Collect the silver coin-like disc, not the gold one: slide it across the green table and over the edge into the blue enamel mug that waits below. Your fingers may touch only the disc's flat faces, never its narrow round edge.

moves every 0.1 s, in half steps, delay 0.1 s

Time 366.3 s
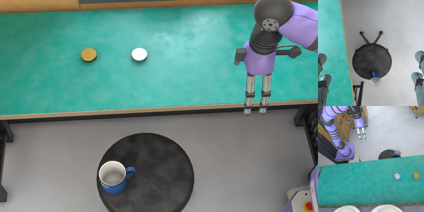C558 R562729408500600500508500400126t518426647i518574647m482574647r482426647e635700388

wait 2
Re504492500
hold
Re510478496
R500502500e512470496
Re514466496
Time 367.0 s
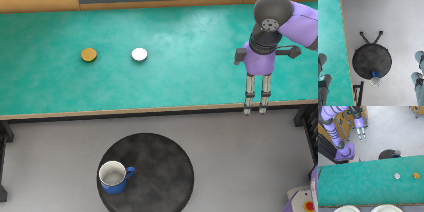C558 R562729408500600500508500400126t518426647i518574647m482574647r482426647e637695387

Re512466496
Re514460496
Re512456498
Re512456498
Re510456498
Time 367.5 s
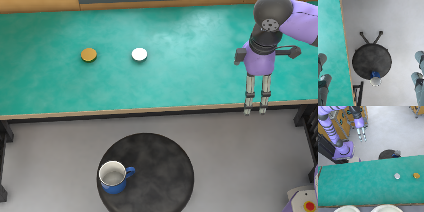C558 R562729408500600500508500400126t518426647i518574647m482574647r482426647e640684386

Re510456498
Re508456498
Re506458498
Re504462498
Re504464498
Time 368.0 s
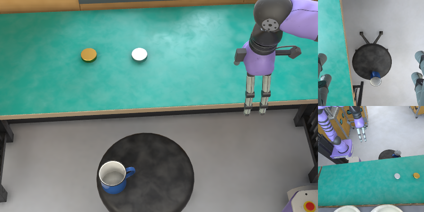C558 R562729408500600500508500400126t518426647i518574647m482574647r482426647e642673386

R500498500e502468500
Re502474500
Re502480500
Re502484500
R502498500
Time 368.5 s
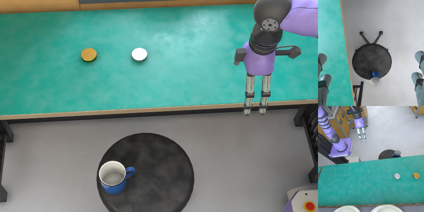C558 R562729408500600500508500400126t518426647i518574647m482574647r482426647e642666386

hold
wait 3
Rt500498499i500502499m500502499r500498499
Rt500491495i500509495m500509495r500491495
Rt500482488i500519489m500519489r500481489
Rt500476483i500525485m500525485r500475485
